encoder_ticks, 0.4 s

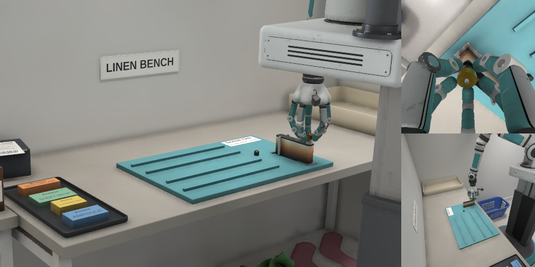R joints 51 56 108 0 16 -32, 348 -361 100, 0 0 -100, 94 -33 0, 33, tips 0 -25 147, 23 -8 147, 15 20 147, -15 20 147, -23 -8 147. Torso joints 860. Camera -512 1264 596, 59 -77 -27, -79 -61 3
2634,2687,3280,2050,2227,1680,33,0,-25,147,23,-8,147,15,20,147,-15,20,147,-23,-8,147,860

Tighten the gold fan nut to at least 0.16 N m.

2633,2686,3283,2041,2221,1132,33,0,-25,147,23,-7,147,15,20,147,-15,20,147,-23,-8,147,860
